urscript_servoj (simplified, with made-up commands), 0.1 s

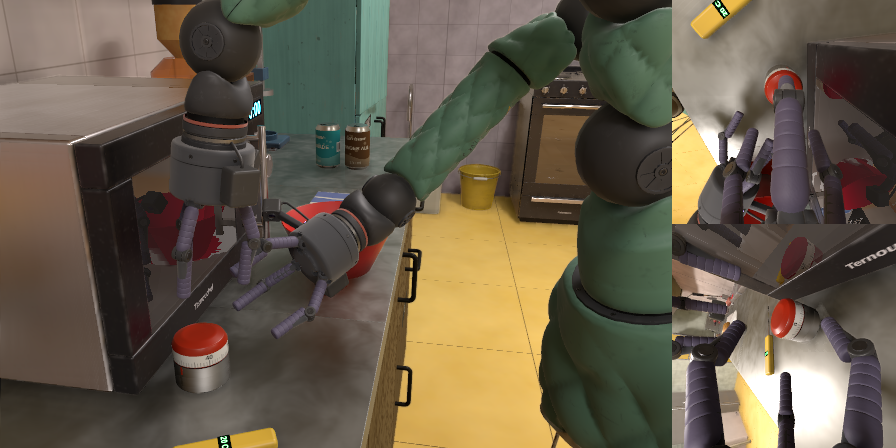R joints -63 65 32 61 111 41 65, 195 570 974, -31 89 -32, 87 13 -48, 85. L joints 69 -5 10 112 -14 37 111, 169 623 1033, 2 14 -99, 16 98 14, 70. Torso joints 254. Camera -406 693 1304, 87 -34 -35, -36 -93 0
right: servoj([-1.0923, 1.1324, 0.5549, 1.0585, 1.9320, 0.7124, 1.1387])
right: rq_move(41)
left: servoj([1.2020, -0.0819, 0.1813, 1.9475, -0.2496, 0.6387, 1.9420])
left: rq_move(79)
set_torso([0.254])

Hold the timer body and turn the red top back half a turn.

right: servoj([-1.0699, 1.0686, 0.5771, 1.1155, 1.9172, 0.7265, 1.1261])
left: servoj([1.1935, -0.1149, 0.1589, 1.9462, -0.2358, 0.6987, 1.9308])
